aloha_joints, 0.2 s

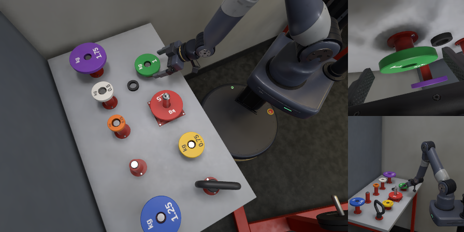R joints 60 51 111 -2 -32 2, 322 -444 865, 41 -66 -63, 86 51 1, 110. Torso joints 524. Base. Camera 693 -107 1558, -30 -19 -93, -60 80 3
[1.046, 0.883, 1.932, -0.033, -0.567, 0.032, 1.00, 0.524, 0.000, 0.000, 0.000]

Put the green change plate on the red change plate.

[1.045, 0.885, 1.928, -0.031, -0.559, 0.019, 1.00, 0.524, 0.000, 0.000, 0.000]
